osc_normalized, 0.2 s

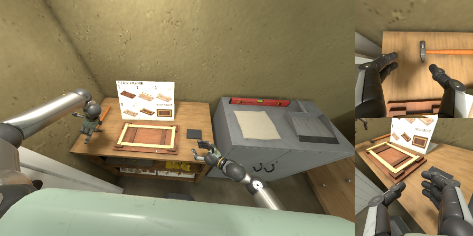R 426 -85 118, 63 65 -43, 72 -69 0, 34, tips 0 -27 145, 23 25 146, 0 24 146, -23 25 147. L 508 595 126, 6 55 -84, 100 -8 2, 68, tips 0 43 145, 23 -42 147, 0 -43 147, -23 -101 130. Base. Head 5 52. Camera 127 8 767, 62 5 -79, 8 -100 0

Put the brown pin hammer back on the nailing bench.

[0.002, 0.000, -0.001, 0.000, 0.000, 0.000, 0.46, 0.000, 0.000, 0.000, 0.000, 0.000, 0.000, 0.000, 0.000, 0.000, 0.000, 0.000, 0.000, -0.064, -0.048, 0.107, 0.032, 0.013, -0.053, -0.11, 0.000, 0.000, 0.000, 0.000, 0.000, 0.000, 0.000, 0.000, 0.000, 0.000, 0.000, 0.000, 0.000, 0.000, 0.000, 0.000, 0.000]
